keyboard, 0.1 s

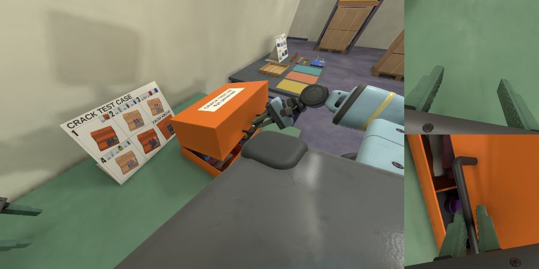R 229 367 442, -65 73 21, -60 -66 46, 14. L -469 435 88, 33 93 16, 46 -1 -89, 70. Base. Head -42 44. Camera 550, 0 70 72, 100 0 0

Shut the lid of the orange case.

R> d2 f8 s2 q1 x1
